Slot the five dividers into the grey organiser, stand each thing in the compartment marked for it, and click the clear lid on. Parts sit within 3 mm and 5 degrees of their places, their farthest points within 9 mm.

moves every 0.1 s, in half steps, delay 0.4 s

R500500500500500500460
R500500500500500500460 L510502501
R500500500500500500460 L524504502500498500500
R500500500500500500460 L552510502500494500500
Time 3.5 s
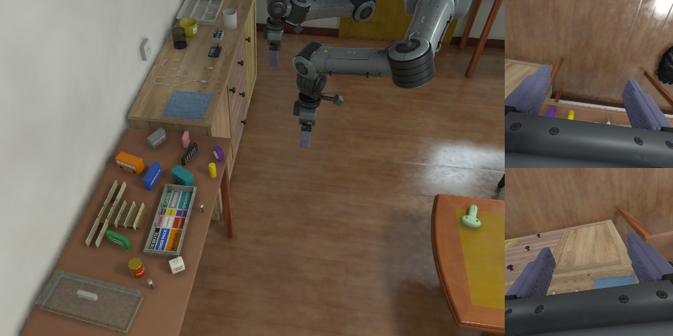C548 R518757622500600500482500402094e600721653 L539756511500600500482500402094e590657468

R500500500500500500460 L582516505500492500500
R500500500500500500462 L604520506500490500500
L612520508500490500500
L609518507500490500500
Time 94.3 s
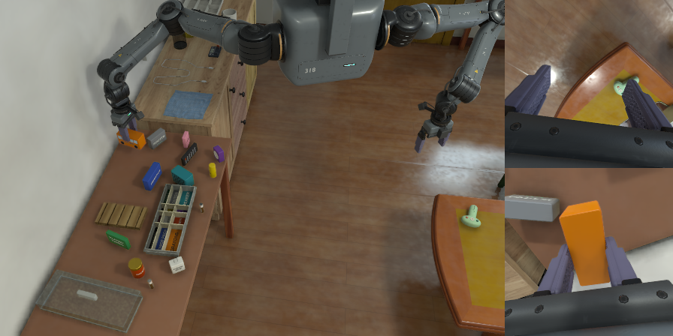C548 R376799562500600500465500406042e428699604 L663811549500600500595500532094e702700597

R552498395500448500500e472504440
R551500393500450500500e472508428
R551500393500450500500e472506426
R552498395500450500500e475504419
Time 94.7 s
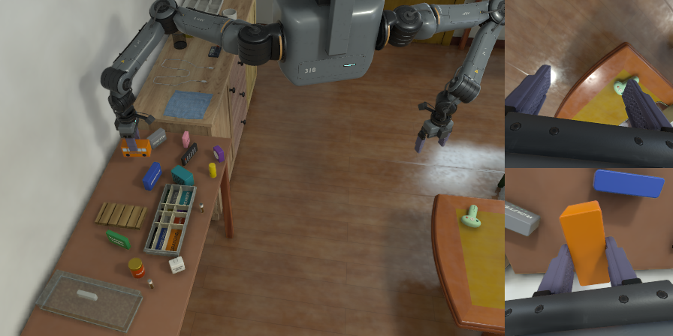C548 R386796540500600500502500400042e423696596 L663811549500600500595500532094e702700597

R553498397500450500500e481508413
R552498395500450500500e485510409
R551498393500450500500
R552498395500450500500
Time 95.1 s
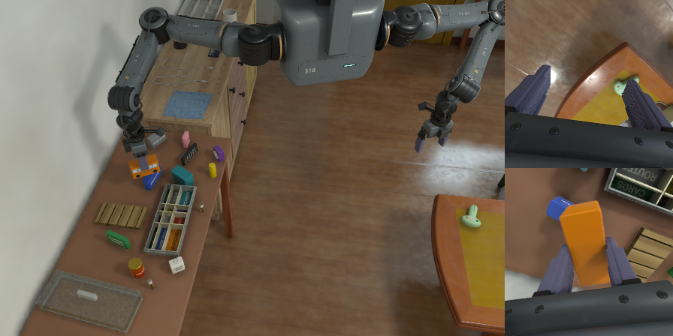C548 R398796517500600500541500409042e417697581 L663811549500600500595500532094e702700597

R552500395500450500500
R552500395500450500500
R550498396497450499500
R549500401498452501500
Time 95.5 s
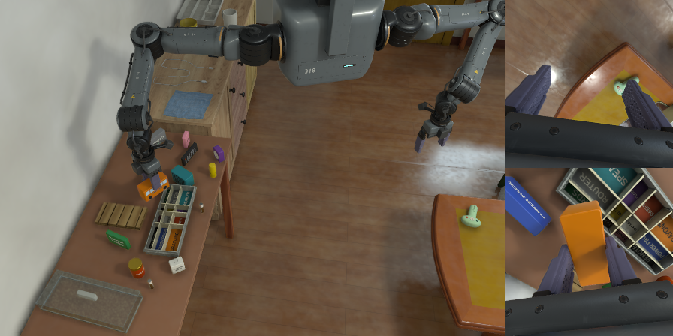C548 R409796493500600500573500432042e413698560 L663811549500600500595500532094e702700597

R543504412500456500500
R526510443500470500500
R509514476500486500500
R501512497
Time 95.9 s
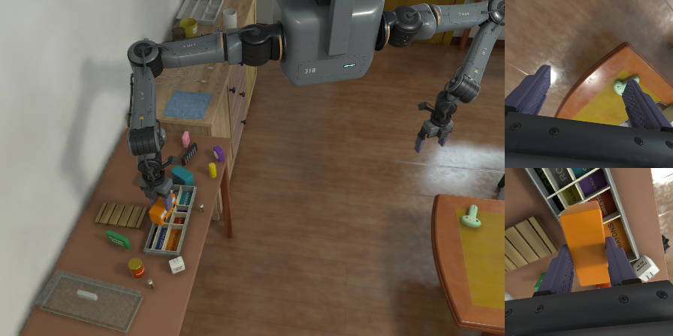C548 R421796470500600500594500465042e415701538 L663811549500600500595500532094e702700597

hold
hold
hold
hold
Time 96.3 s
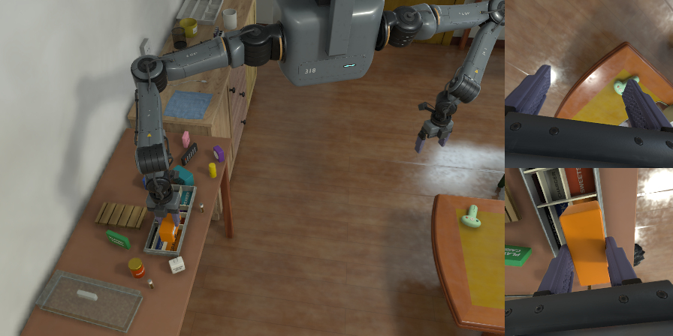C548 R427798456500600500599500487042e419703524 L663811549500600500595500532094e702700597

R499506498
R500516496
R500532496e505500488
R500544496498502501500
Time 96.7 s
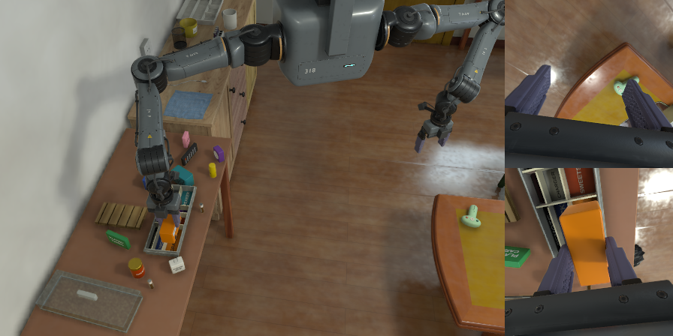C548 R427799456500600500599500487042e419703524 L663811549500600500595500532094e702700597

R500542496
R498536501500500500500
R498532501
R498528501
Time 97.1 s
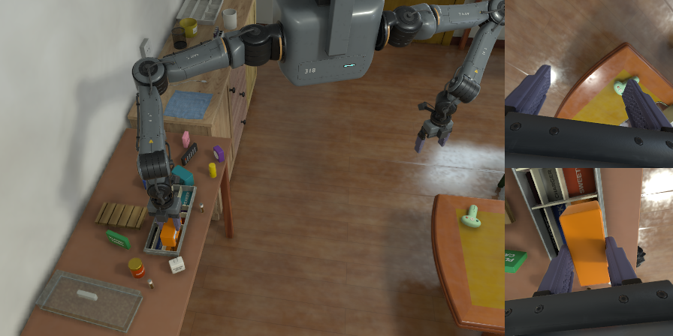C548 R427804456500600500599500487042e420704522 L663811549500600500595500532094e702700597

R500520500
R500512500
hold
hold
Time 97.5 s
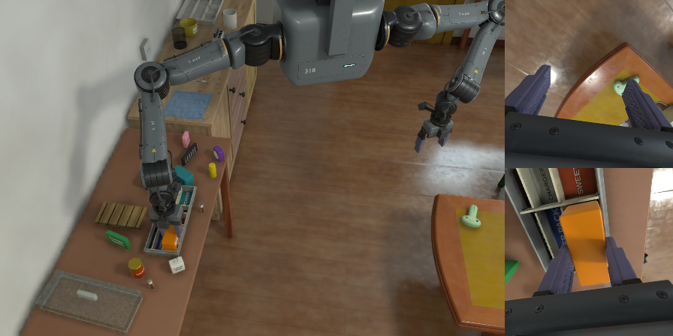C548 R427813456500600500599500487042e421706519 L663811549500600500595500532094e702700597

hold
R500500500500500500513
hold
hold
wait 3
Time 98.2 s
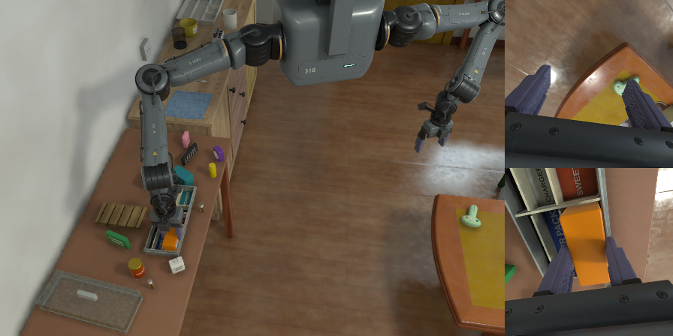C548 R427815456500600500599500487042e422707518 L663811549500600500595500532094e702700597

R500496500
R500492500
R500478500
R500458500
R508446514500500500482
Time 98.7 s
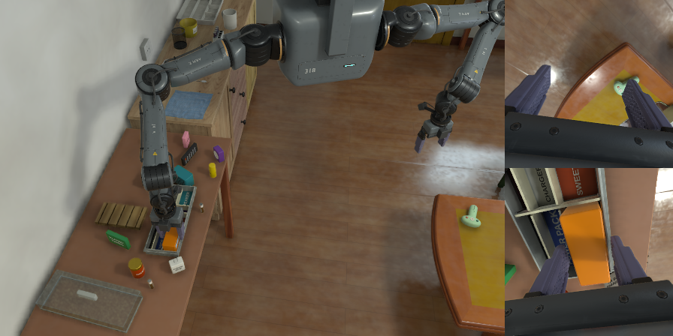C548 R427815456500600500599500487055e422707518 L663811549500600500595500532094e702700597

R528448539
R548464565
R561484583
R567498590
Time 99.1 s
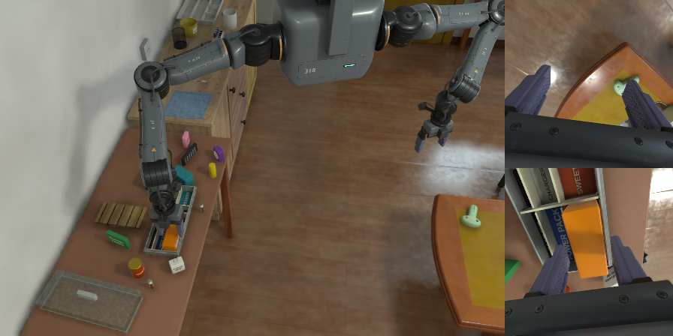C548 R427810456500600499599500487055e421705520 L663811549500600500595500532094e702700597

R568502592
R559516579502500499500
R540538555
R523546531
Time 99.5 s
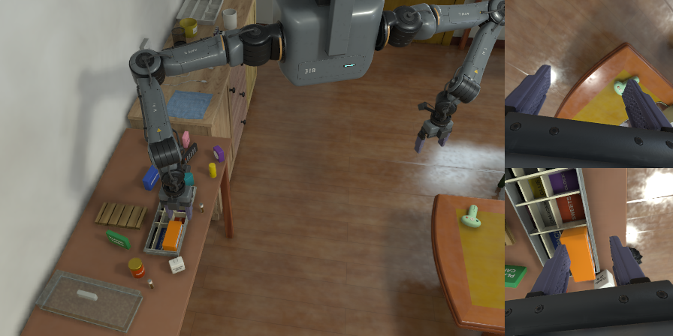C548 R436802468499600499599500487045e416702532 L663811549500600500595500532094e702700597

R510534513
R501518502
hold
R500502500
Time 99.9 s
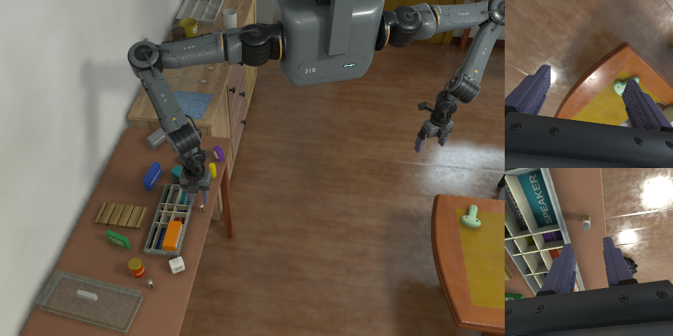C548 R449806485499600500599501487037e414701539 L663811549500600500595500532094e702700597

hold
hold
hold
R497502502
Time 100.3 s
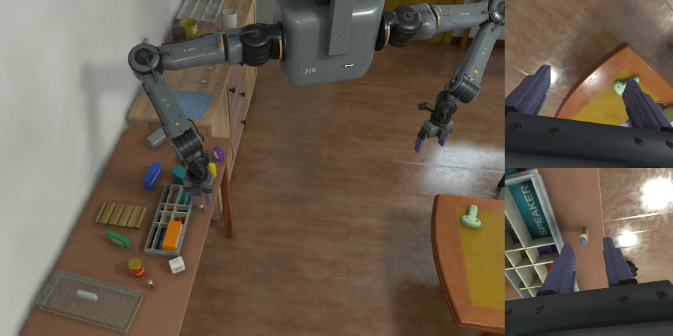C548 R450811487500600500599500487037e415702538 L663811549500600500595500532094e702700597

R492508507
R491520508
R494530506
R498526501
R500518500500500500472
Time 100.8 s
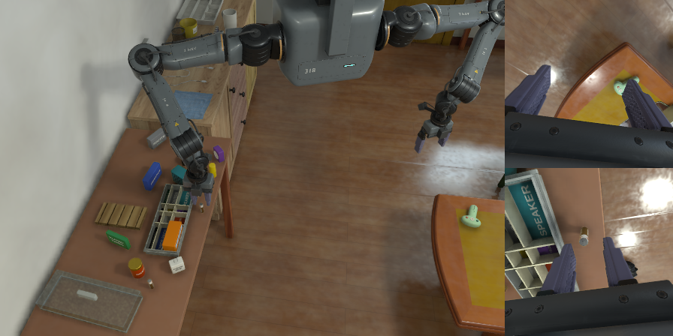C548 R449811487500600500599500487037e415702538 L663811549500600500595500532094e702700597

R498512501
R500508500
hold
hold
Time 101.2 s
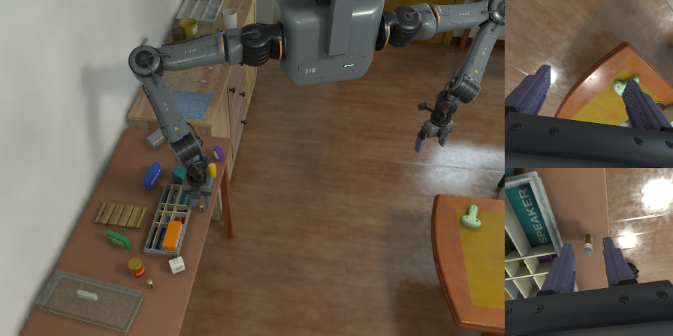C548 R448817488500600500599500487037e415702537 L663811549500600500595500532094e702700597

hold
hold
hold
hold
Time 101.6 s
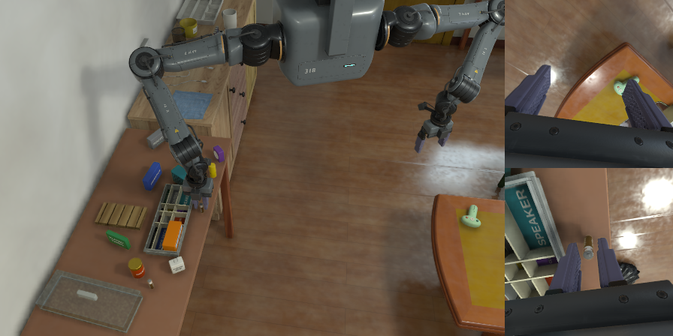C548 R448818488500600500599500487017e415703536 L663811549500600500595500532094e702700597

R500496500
R500488500
R500472500
R498454501
R496432500
R486420499e492492545 Le500498500
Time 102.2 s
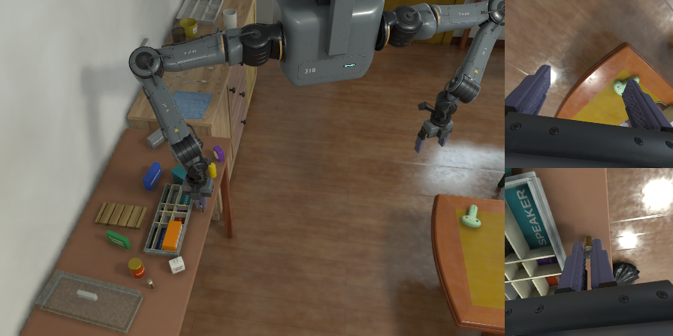C548 R448818488500600500599500487011e415703536 L663811549500600500595500532094e702700597

R452436501e494494552
R419462504e497494553
R398482505e497494546
R394496505
